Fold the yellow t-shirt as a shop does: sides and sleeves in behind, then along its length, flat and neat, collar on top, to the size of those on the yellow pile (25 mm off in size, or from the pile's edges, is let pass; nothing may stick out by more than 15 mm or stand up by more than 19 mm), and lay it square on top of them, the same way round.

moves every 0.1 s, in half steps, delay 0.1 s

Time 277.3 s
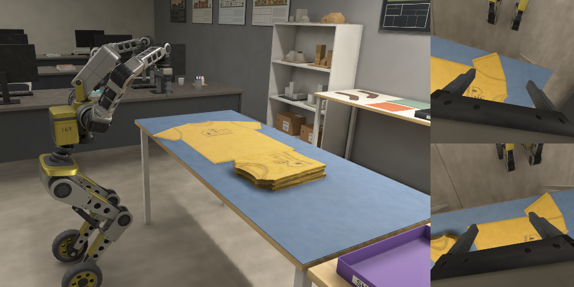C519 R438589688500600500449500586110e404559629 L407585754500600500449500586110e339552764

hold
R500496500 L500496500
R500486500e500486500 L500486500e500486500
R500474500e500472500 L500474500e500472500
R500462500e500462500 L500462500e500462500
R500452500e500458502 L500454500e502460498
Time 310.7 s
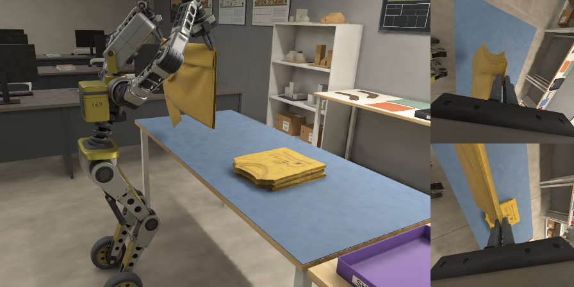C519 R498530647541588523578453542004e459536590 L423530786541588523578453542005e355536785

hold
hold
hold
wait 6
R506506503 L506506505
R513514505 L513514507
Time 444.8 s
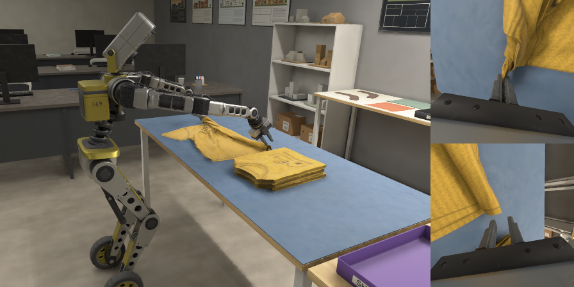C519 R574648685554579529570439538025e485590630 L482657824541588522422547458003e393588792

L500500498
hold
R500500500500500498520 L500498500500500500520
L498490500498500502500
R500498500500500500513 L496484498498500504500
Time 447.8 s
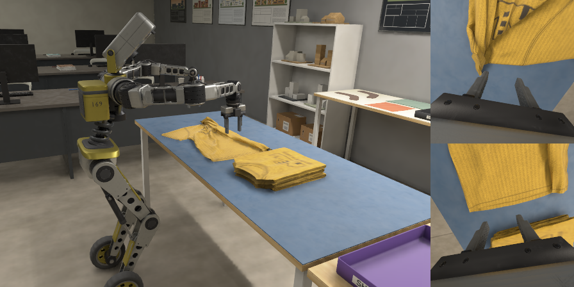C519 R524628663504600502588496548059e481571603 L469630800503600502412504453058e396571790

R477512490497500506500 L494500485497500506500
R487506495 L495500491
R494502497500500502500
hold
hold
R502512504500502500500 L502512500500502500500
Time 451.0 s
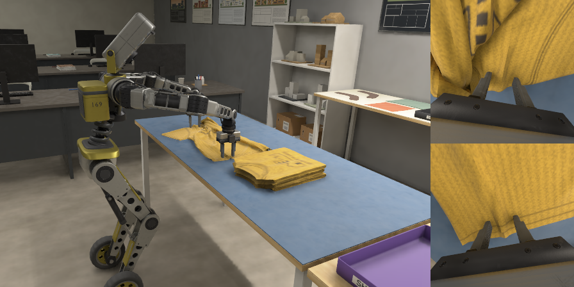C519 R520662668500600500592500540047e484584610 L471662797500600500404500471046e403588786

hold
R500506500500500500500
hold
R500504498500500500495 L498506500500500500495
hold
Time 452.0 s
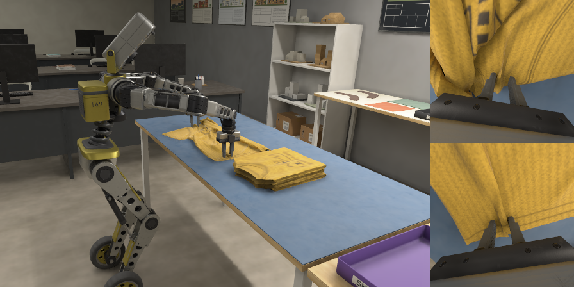C519 R520662668501600500591499540028e484584610 L471662797500600500404500471027e403588786

hold
R500504500498500502494 L498506500500500502494
hold
R500506498500500500500
hold
R500504498500500500493 L500506500500500500494
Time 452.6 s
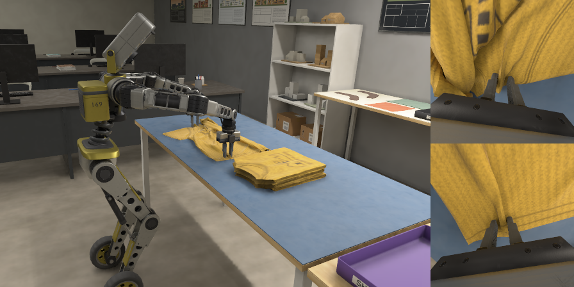C519 R520662668500600500591500540022e484584610 L471662797500600500404500471022e403588786

hold
R500506500
hold
R500504500500500502492 L498506500500498502492
R500504500500500502492 L498506500500498502492
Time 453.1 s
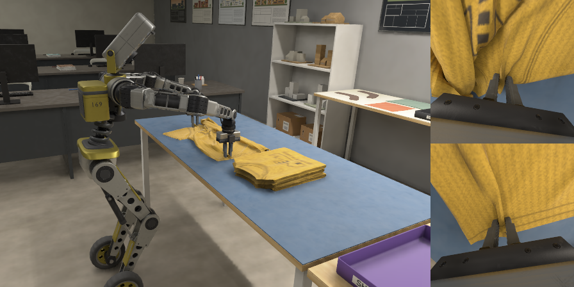C519 R520662668500600500591500540015e484584610 L471662797500600500404500471016e403588786

L500506500500500500495
hold
hold
hold
hold
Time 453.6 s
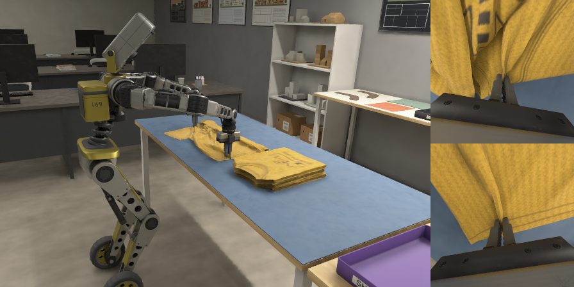C519 R519662668500600500591500540006e484584610 L471662797500600500404500470004e403588786

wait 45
R500494498500500498500 L496494502
R500484496 L492484503500498500500
R502474496500500498495 L487474505500496498500e484476514
R502466498502498498500 L487466505502496498500
R502462496 L487462505502496498500
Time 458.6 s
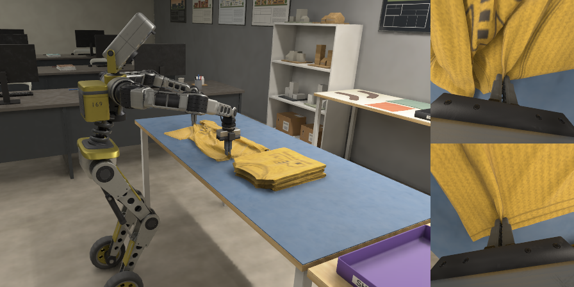C519 R520658668501600500591499541004e483582609 L469658797501600501405501469004e400585788

R503460494500498498500 L485460506500496498500
R502458496500498498500 L485456506500496498500
R502452496502498496500 L483452504500494498500
R503448494502498496500 L483448504502494496500
R503446494502498496500 L481446506502494496500
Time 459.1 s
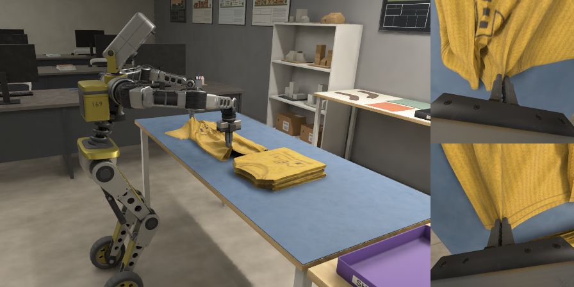C519 R520646667504600502590495542004e482578605 L465646799504600502407504465004e393578792

R501442494500498496500 L481442506500496496500
R503440494500498496500 L479440506500496496500
R503436494502498496500 L479436504503494494500
R501434492503498494500e490472483 L477434504503494494500
R501430492503498494500 L477430504503494494500
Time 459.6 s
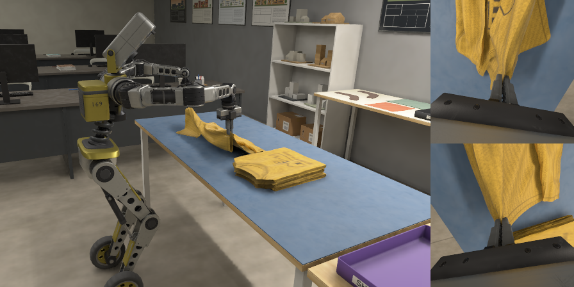C519 R521629665508600504589491544004e480572601 L460629800509600504409510460004e384571796

R501428494503498494500 L478428502503494494500
R501428494503498494500 L478428500503494494500
R499428494503498494500 L476428497503494494500
R496426496503498492500 L476426495503496494500
R494424495503498492500 L477424493503498494500e472468497
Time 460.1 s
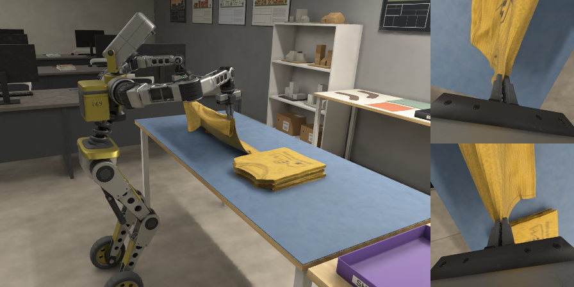C519 R521609663514599507588485545004e478566598 L454610800514599508412516456004e375564797

R493424493503500492500 L477424493503498492500e472470497
R489424491503500492500 L475424491505498492500
R487424491505498492500 L475424491505498492500
R485424490505498492500e485472488 L475424491503498492500
R483424488503500490500 L473426489503498492500
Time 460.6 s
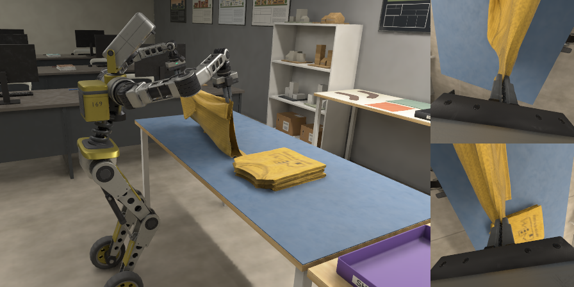C519 R518588661521597512586476545004e475560595 L447588798521597511414524456004e367557797

R481426488503500490500 L473426489505498492500
R481428488505500492500 L475426489505498492500
R481430488505500492500 L475428489505498492500
R481430490503500490500 L475432489505498490500
R481432490503500490500 L475434489505500490500
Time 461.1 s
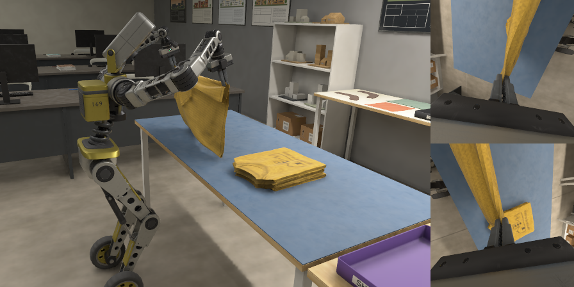C519 R513568658528595515584468544004e472553593 L440568795529595515417533455004e362552795

R481436490505500490500 L475434489505500492500
R481438488505500492500 L477438488505500492500e487476489
R479440488503500492500e480472496 L477440488505500492500
R479442488503500490500e473466491 L477442490505500492500
R479446490505500490500e473468489 L479446490505500492500e487478489
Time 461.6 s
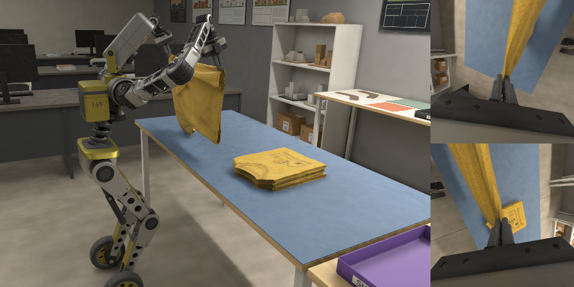C519 R507551655536591519581459543004e468547593 L433551791536591519419541457004e359547793

R479450488505500492500e475472489 L481450488505500492500e481474486
R479454488503500492500e481478494 L481454490503500492500e483478486
R481456488503500492500e486484497 L481456492503500492500
R483460490503500494500e488486499 L483460492505500494500
R483464490503500494500 L485462492505498494500
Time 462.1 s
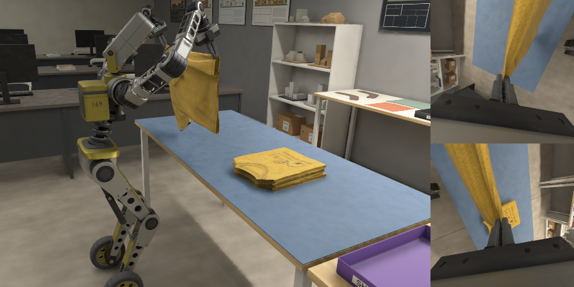C519 R502538652542588523577452542004e462540590 L428538788542588522422548459004e355541789

R485468492503500494500 L487466493503498494500
R487470493503500494500 L487470493503500494500
R489474493 L488476495502500496500
R489478493502500496500 L490478495502500496500
L494486497
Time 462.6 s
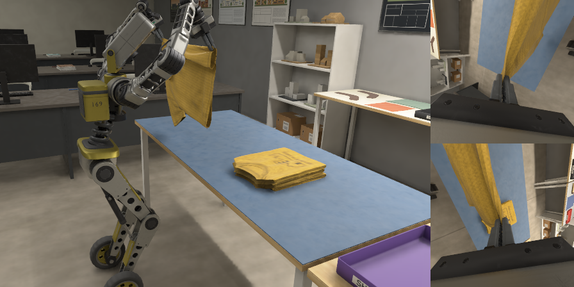C519 R498530650546586525575448541004e460537591 L424530786546586524425552459004e354538787

R498496498
hold
hold
hold
hold
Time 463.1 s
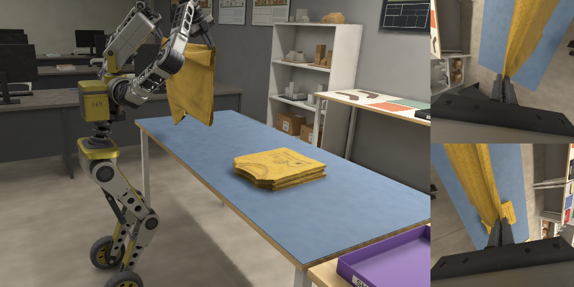C519 R497529650546585525575447540004e459537590 L424529786546585525425552460004e354537787

hold
hold
hold
hold
hold
